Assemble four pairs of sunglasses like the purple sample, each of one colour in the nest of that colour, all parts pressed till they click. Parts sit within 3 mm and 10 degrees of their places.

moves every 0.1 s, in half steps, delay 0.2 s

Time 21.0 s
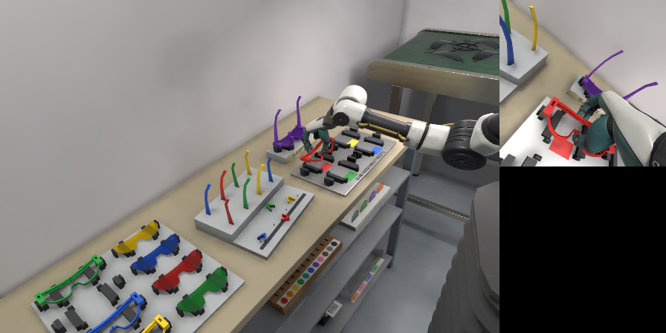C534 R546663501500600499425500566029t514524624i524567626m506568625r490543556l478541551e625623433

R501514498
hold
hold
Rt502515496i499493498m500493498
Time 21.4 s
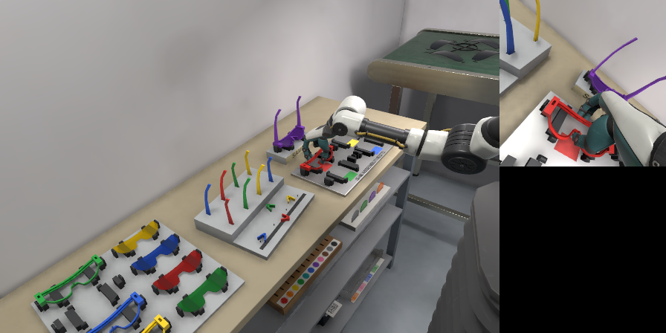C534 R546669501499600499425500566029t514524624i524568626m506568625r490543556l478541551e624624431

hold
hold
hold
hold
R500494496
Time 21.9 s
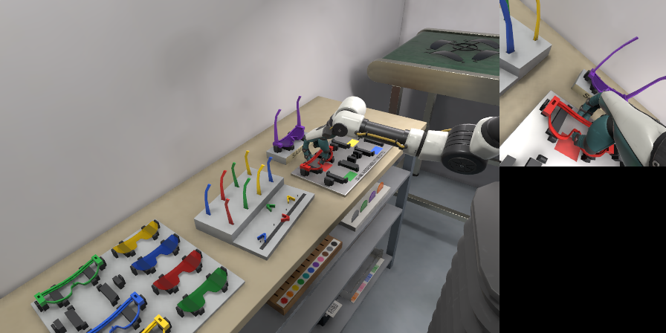C534 R546669501499600499425500566029t515524624i524568626m506568625r490543556l478541551e624624431

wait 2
Rt501513497m500493498
Rt501506499i500497499m500497499
Rt500499500i500501500m500501500
Rt500497500i500503500m500503500
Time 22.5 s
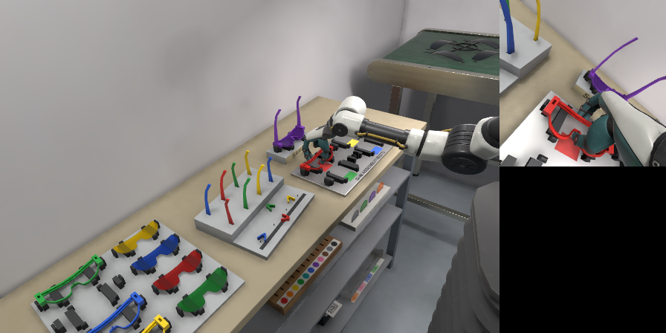C534 R546669500499600499425500566029t515524624i524568626m506568625r490543556l478541551e624624431

Rt500496500i500504500m500505500
Rt500489500i500513500m500512500r500498502l500499502
Rt500491500i500511500m500510500r500499504l500498505
Rt500494500i500507500r500497505
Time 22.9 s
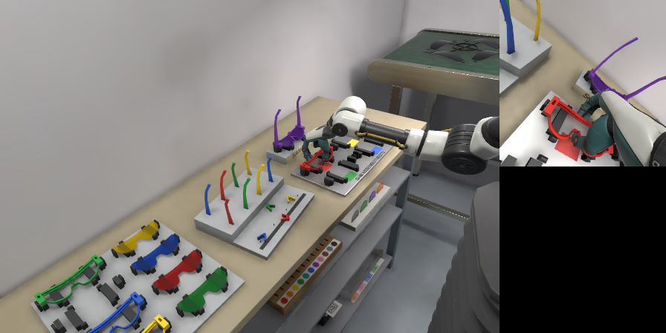C534 R546669500499600499425500566035t515521624i524571626m506571625r490543556l478541551e624624431

Rr500499506
Rl501500502
Rr500501503
R501482498r500500502l501500502
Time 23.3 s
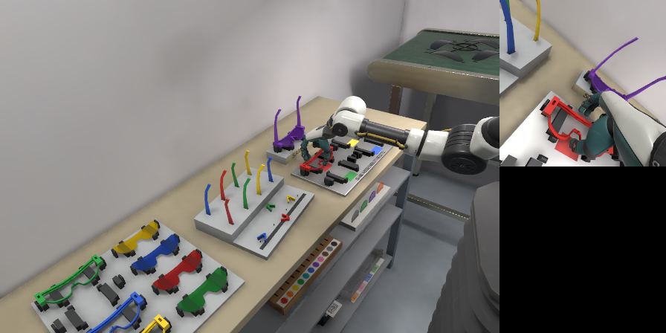C534 R546669500499600499425500566053t515513624i524581626m507581626r490540562l478539556e624624431

R501462498r500500502l500500502
R501438498
R501418498l500500502
R499400497
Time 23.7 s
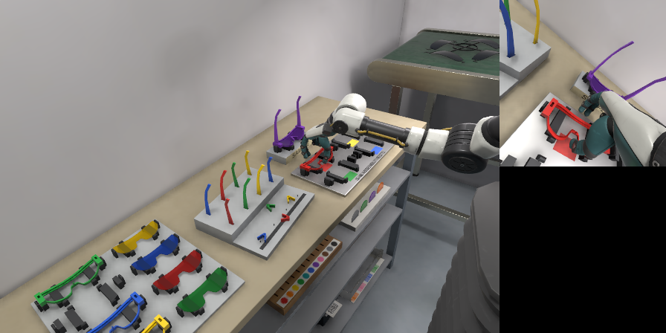C534 R546666500499600499425500566054t515513624i524581626m507581626r490540565l479539558e625624432

R499384497
R497380498500504500500
R492382498500512500500
R480402498498526499500
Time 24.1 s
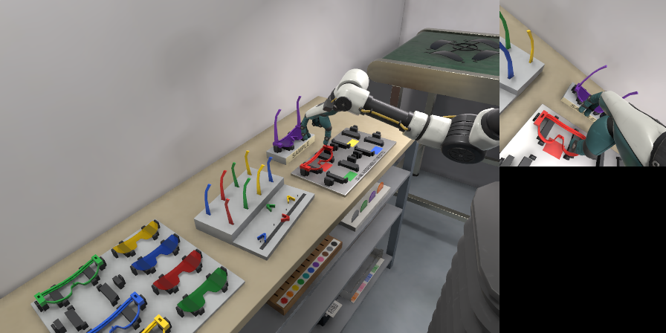C534 R546646500499600500425499566053t515513624i524581626m507581626r490540566l479539560e626619437

R464428497498540499500
R455454497499550497500
R454472496501554498500
R457486498501552498500
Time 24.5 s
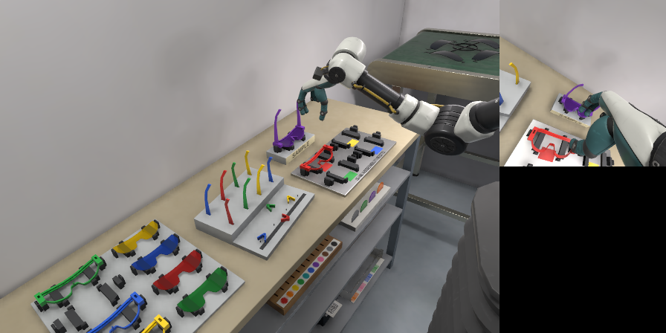C534 R542625501499600499439500579053t515513624i524581626m506581626r490540566l479539560e613614438

R462492498501548498500
R474494496501532498500
hold
R502498497503502499500
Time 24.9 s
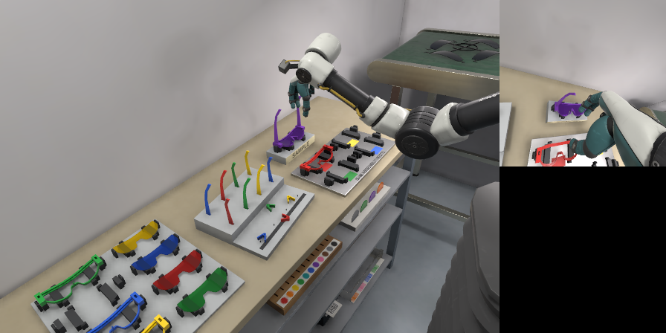C534 R532621501500600499473501596053t515513624i524581626m506581625r490540566l479539560e593609431

R502498497
hold
R499496497500500500500
hold
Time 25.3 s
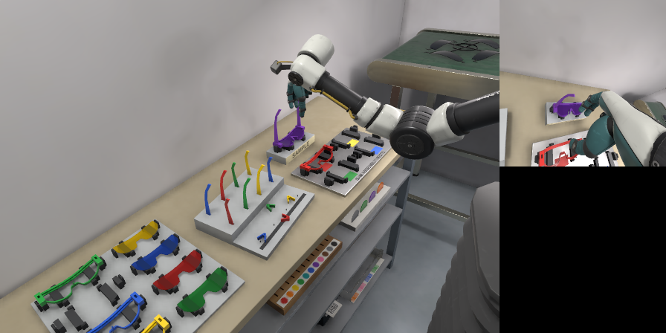C534 R531621501500600500479500598053t515513624i524581626m506581626r490540566l479539560e591609429

B501500501
B504502505
B510505512
B516509520
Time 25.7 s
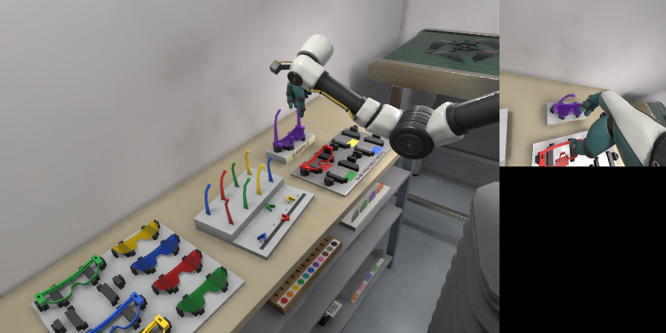C534 R531621501500600500479500598053t515513624i524581626m506581625r490540566l479539560e590608429

B522512527
B528515534
B532517540
B536520545
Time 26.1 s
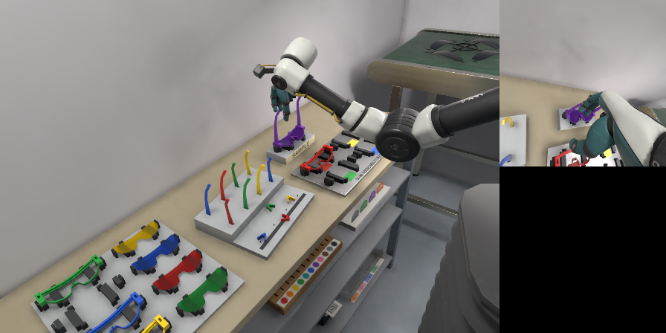C534 R515621494500600500473500596053t515513624i524581626m506581625r490540566l479539560e578608426

B540522550
B543524554
B544525556
B544525556
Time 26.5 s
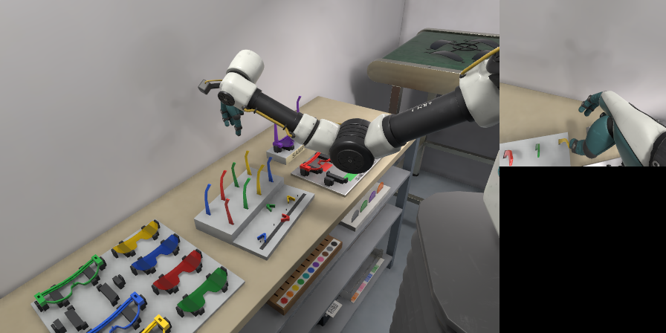C534 R477621477500600500460500592053t515513624i524581626m506581625r490540566l479539560e549608418

B544525556
B545526556
B543525554
B540522551
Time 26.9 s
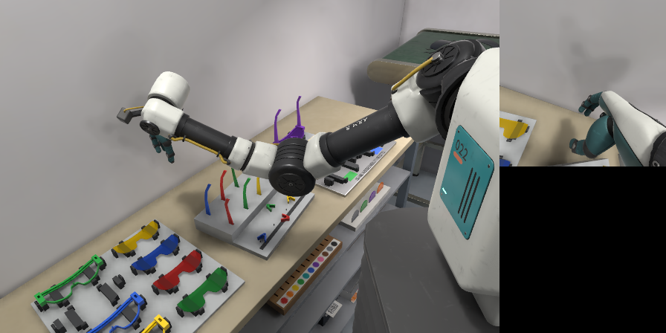C534 R433621447500600500445500584053t515513624i524581626m506581625r490540566l479539560e515608401

B537520547
B533518542
B528515535
R507494500 B523513529
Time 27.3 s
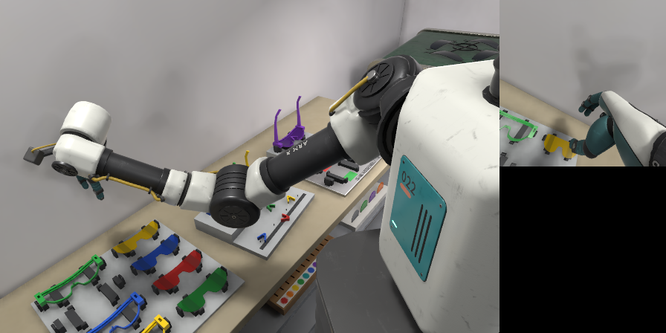C534 R398621413500600500433500574053t515513624i524581626m506581626r490540566l479539560e486608381

B517510521
B512506514
B506502507
hold
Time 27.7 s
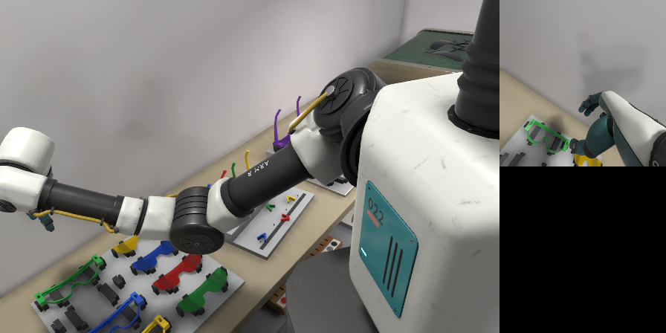C534 R381621392500600500426500568053t515513624i524581626m506581625r490540566l479539560e471609368

hold
hold
hold
hold
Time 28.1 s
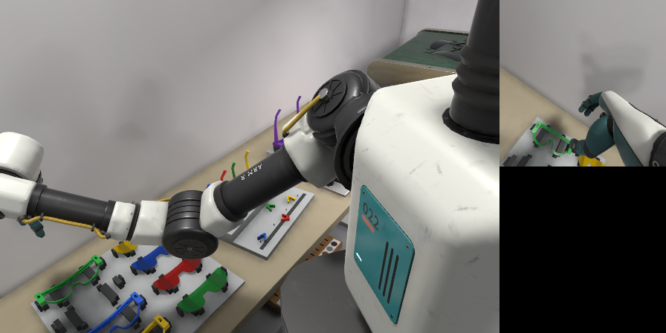C534 R379621389500600500425500567053t515513624i524581626m506581625r490540566l479539560e469609366

hold
hold
hold
R509526508
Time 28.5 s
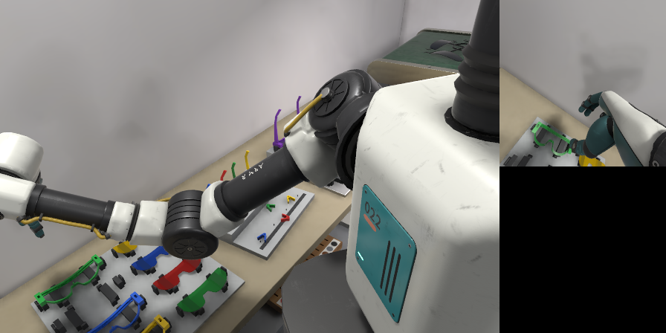C534 R379621389500600500425500567053t515513624i524581626m506581625r490540566l479539560e469608366

R512560514
R510594511
R502614504
R501630498
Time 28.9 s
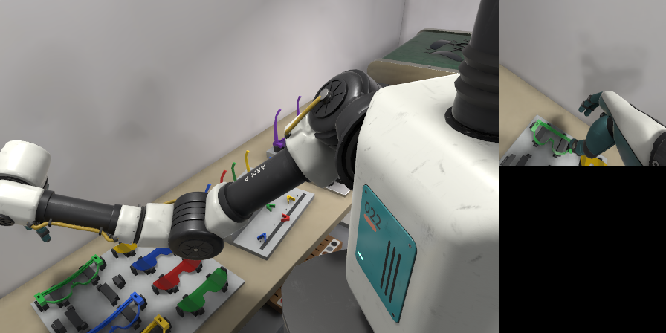C534 R380628391500600500425500567053t515513624i524581626m506581625r490540566l479539560e472611368

R502624497501502503500
R504606498
R504578498
R503554499
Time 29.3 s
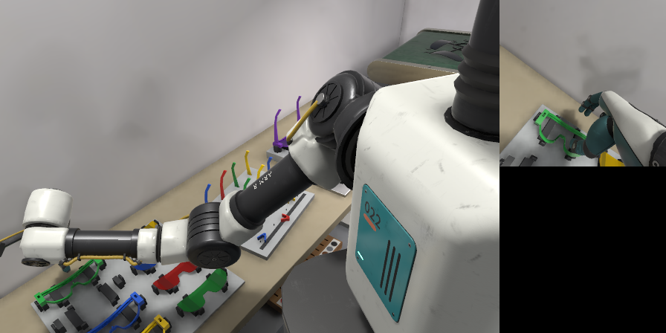C534 R380655391500600500426500567053t515513624i524581626m506581625r490540566l479539560e478618367

R504536498
R501516498
hold
hold
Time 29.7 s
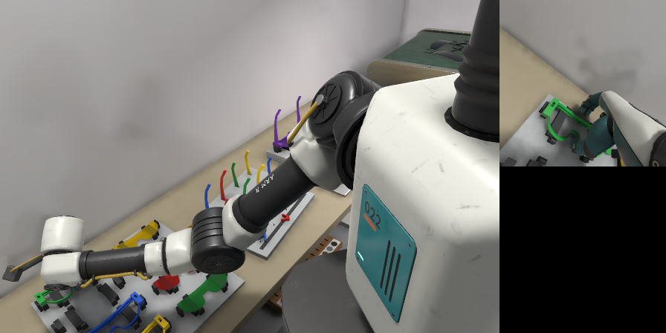C534 R380669391500600500426500567053t515513624i524581626m506581625r490540566l479539560e479619365

R504494498
hold
hold
hold
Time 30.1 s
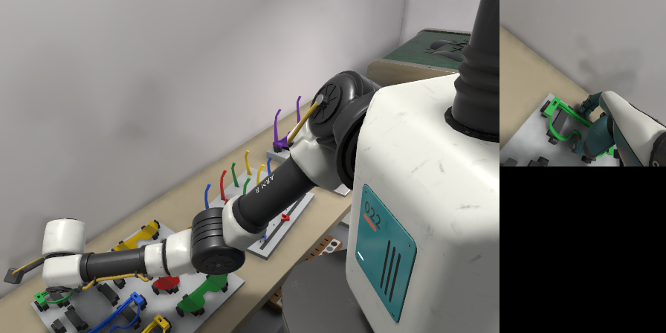C534 R380670391500600500426499567053t515513624i524581626m506581625r490540566l479539560e479619365

Rt500505500i500495500m500495500
hold
Rt500505500i500494500m500495500
Rt500504500i500494500m500495500
Rt500504500i500494500m500495500
Rt500504500i500494500m500495500
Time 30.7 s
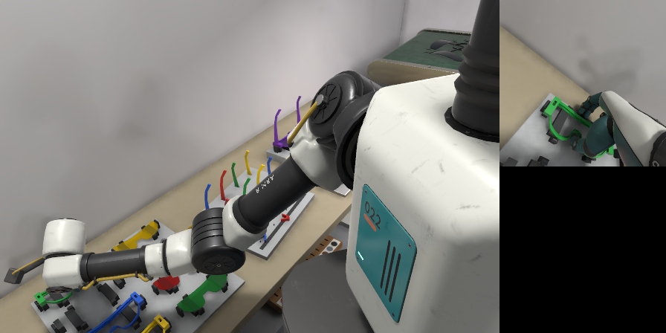C534 R380670391500600500426500567044t515517624i524576626m506576625r490540566l479539560e479619365

Rt500504500i500494500m500495500
Rt500504500i500494500m500495500
Rt500504500i500493500m500495500
Rt500499500i499499500m500494500
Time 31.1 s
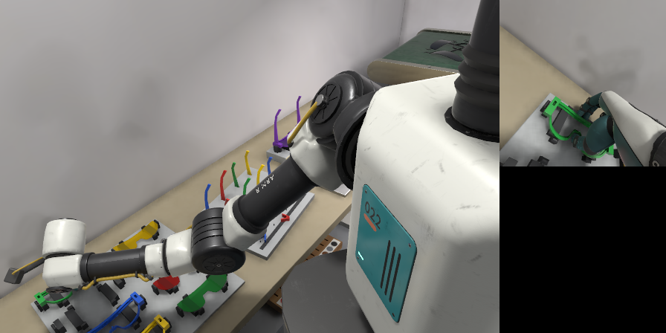C534 R380670391500600500426500567033t515521624i524569626m506570626r490540566l479539560e479619365

Rt500505499i499496499m500498499
Rt500511498i499494498m500497498r500500498l500500498
Rt501517496i499491497m499495497r500500497l501500497
hold
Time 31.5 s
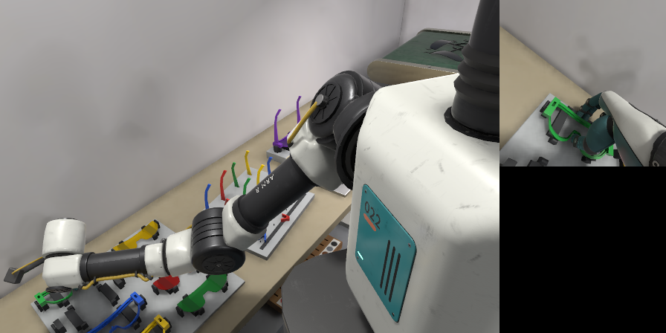C534 R380670391500600500426499567031t515521625i524566626m507567626r490540566l479539560e479619365

R503484499t501516497i499490498m500493498r500500497l501501497
R503464499m500493498r500500497
R503434499l500500498
R501402498i498491497r500500497l500500498
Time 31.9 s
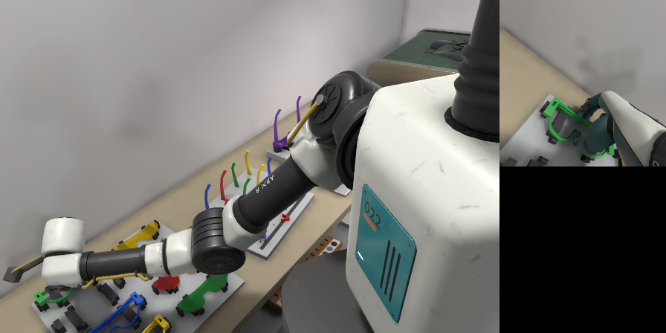C534 R380668391500600500426500567029t515523624i524566626m506567625r490540562l479540556e479619365

R507382500500496500500
R520374502500490500500t502516496r500501497l500501498
R543392507498478499500
R568424510499462497500
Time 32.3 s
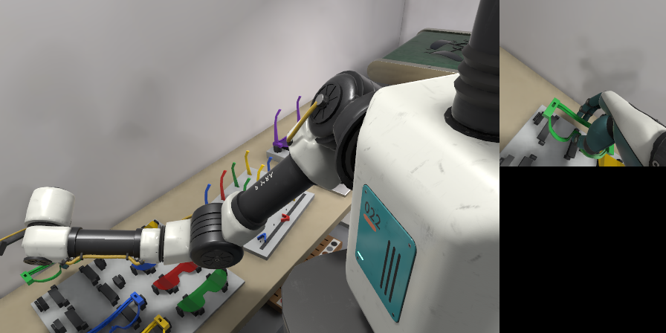C534 R381647391499600500425499566029t515522625i524566626m506566625r490540559l479540553e478618368

R588456513501452498500r499501498l500501498
R596476515500448500500
R596490515500446500500
R584496511498452499500
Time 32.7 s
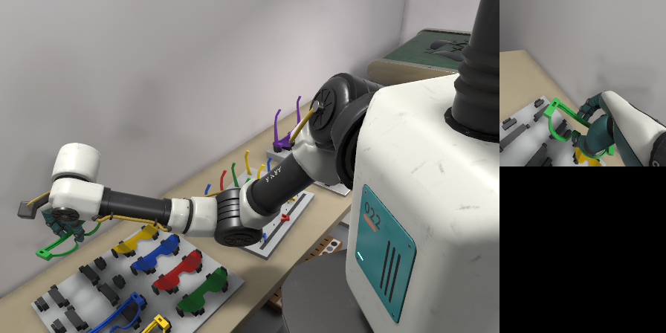C534 R396633394499600501409499542029t515523624i524566626m506566625r490542557l478541551e488621382

R569496506499460497500
R540496498498476496500
R515498495
hold
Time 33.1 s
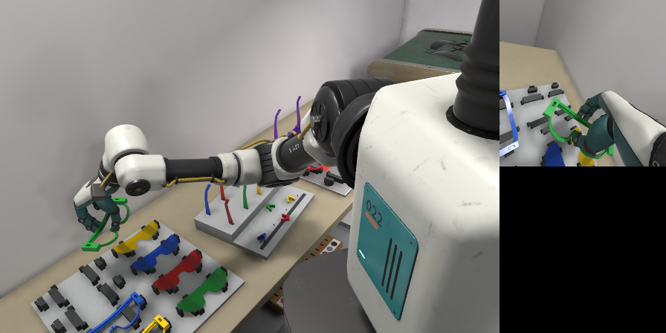C534 R412633397499600502401499511029t515523624i524566626m506566625r490542556l478542551e509612413

hold
hold
hold
hold
